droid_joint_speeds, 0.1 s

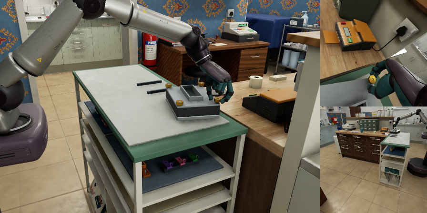R joints 8 47 16 64 -49 54 72, 729 -60 944, -1 1 -100, 68 -73 -1, 27, tips 14 26 124, 24 68 125, 6 68 125, -10 43 56, -22 41 51. Torso joints 610. Base. Camera 217 -825 1294, 33 86 -40, 93 -35 2

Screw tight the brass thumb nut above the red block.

[0.95, 0.13, 1.03, 0.14, 0.45, -0.64, -2.39, 0.69, 0.000, 0.000, 0.000, 0.001, 0.014, 0.000, 0.000, 0.000, 0.000, 0.000, -0.003, 0.018, 0.005, -0.010, 0.022, 0.000, 0.000, 0.000, 0.00]
